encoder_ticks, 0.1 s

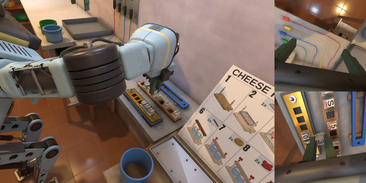R joints 2 119 30 93 114 -81 118, 511 -471 86, 1 1 -100, 98 -20 0, 19. L joints 162 11 -89 72 -58 107 -114, 498 33 289, 0 0 -100, 0 100 0, 110. Torso joints 260. Base. Camera 71 -757 506, 58 50 -64, 71 -70 10
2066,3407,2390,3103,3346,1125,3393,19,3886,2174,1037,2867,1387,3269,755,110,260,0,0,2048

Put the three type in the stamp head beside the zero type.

2126,3368,2368,3210,3321,1118,3465,0,3886,2174,1037,2866,1386,3269,755,110,260,0,0,2048
